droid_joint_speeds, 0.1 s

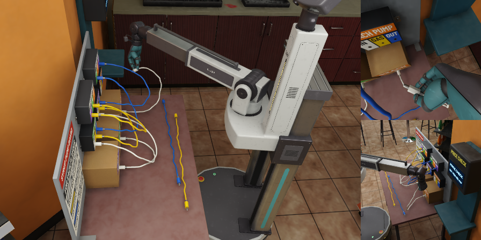R joints 35 93 254 13 -99 16, 651 -335 1034, -35 64 -68, 54 -46 -70, 11, tips 15 34 122, 24 60 122, 6 59 123, -8 29 64, -17 31 57. Torso joints 707. Base. Camera 394 1285 2095, -1 -75 -66, -100 -4 6

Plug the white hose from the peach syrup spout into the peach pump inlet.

[-0.03, -0.09, 0.042, 0.14, -0.02, 0.70, 1.00, 0.005, 0.009, -0.010, 0.000, 0.000, 0.000, 0.000, 0.000, 0.000, 0.000, 0.000, 0.000, 0.000, 0.000, 0.000, 0.000, 0.000, 0.000, 0.00]
